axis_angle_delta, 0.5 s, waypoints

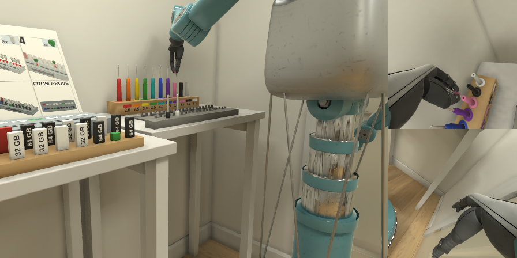R 151 -290 570, 1 0 -100, 100 1 1, 96, tips 15 -12 123, 21 106 124, 4 106 125. L 648 95 963, 1 -1 -100, -96 28 -1, 4, tips 16 -37 124, 23 -57 125, 6 -56 125. Base. Camera -417 802 962, 78 -59 -19, -60 -80 2

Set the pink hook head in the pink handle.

right position: 0.0 0.0 0.0; rotation: 0.08 0.66 -0.75 0.6; thumb: 0.0 0.0 0.0; index: 0.0 0.0 0.0
left position: 0.7 0.3 -1.8; rotation: -0.04 -0.88 0.47 0.8; gripper: 0.0; thumb: 0.1 -1.1 -0.4; index: 0.0 0.5 -0.2; middle: 0.0 0.6 -0.3
base: 0.0 0.0 0.0
